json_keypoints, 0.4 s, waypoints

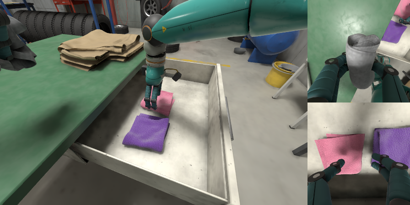R 541 -6 730, 0 0 -100, -95 31 0, 65, tips 0 -43 145, 12 39 147, -12 39 146. L 382 257 975, 0 3 -100, -6 -100 -3, 14, tips 0 20 146, 12 -11 147, -12 -11 147. Base. Head 0 43. Camera 191 0 1038, 73 0 -68, 0 -100 0
{"right": {"points": [541.1, -6.5, 850.4, 581.6, -19.4, 730.5, 501.2, 6.6, 730.3], "thumb": [0.0, -42.8, 145.2], "index": [11.5, 38.9, 146.7], "middle": [-11.5, 38.9, 146.5]}, "left": {"points": [382.1, 253.5, 1094.9, 380.8, 239.8, 974.5, 382.9, 274.1, 975.5], "thumb": [0.0, 20.4, 145.8], "index": [11.5, -10.7, 147.0], "middle": [-11.5, -11.4, 147.0]}, "base": [0.0, 0.0, 0.000], "head": [0.000, 0.749]}

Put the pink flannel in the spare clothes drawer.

{"right": {"points": [539.8, -10.1, 909.0, 583.4, -23.8, 789.3, 497.7, 3.9, 788.8], "thumb": [0.0, -44.0, 145.3], "index": [11.5, 42.5, 146.5], "middle": [-11.5, 42.5, 146.3]}, "left": {"points": [380.6, 248.2, 1094.8, 379.5, 240.8, 974.7, 380.7, 260.8, 975.1], "thumb": [0.0, 17.6, 145.0], "index": [11.5, -8.5, 146.1], "middle": [-11.5, -8.6, 146.0]}, "base": [0.0, -0.1, 0.000]}
